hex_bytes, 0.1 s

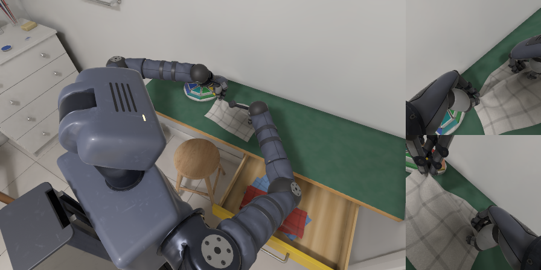R 187 797 683, -5 100 8, 34 -6 94, 17, tips 15 30 124, 21 63 125, 4 63 125, -13 63 122, -27 65 109. L 53 722 761, 8 100 0, -62 5 -78, 0, tips 15 -37 125, 22 -50 126, 4 -49 125, -13 -47 121, -28 -49 109. Base. Camera 1643, -4 80 60, 100 5 0

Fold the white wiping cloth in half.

7E47F37FF800800800D36800800800800800800800800800800800800800800800800800800800800800FFF800800800800800800800800800800800800800800800800800800
